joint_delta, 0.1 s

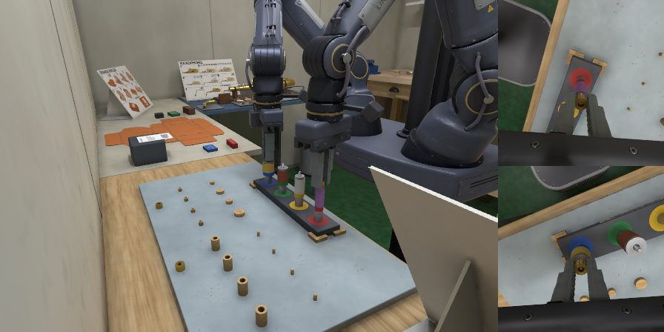R joints 0 40 29 111 -48 53 -103, 404 -73 911, 0 0 -100, 28 96 0, 14. L joints -49 38 -45 114 9 41 109, 403 137 924, 1 0 -100, 96 28 1, 14. Torso joints 528. Base. Camera 756 577 1174, -39 -85 -37, -90 43 -3

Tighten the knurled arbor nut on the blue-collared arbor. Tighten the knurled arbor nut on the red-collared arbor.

R457485441500541476747486 L554473575500423495289486 B500500500
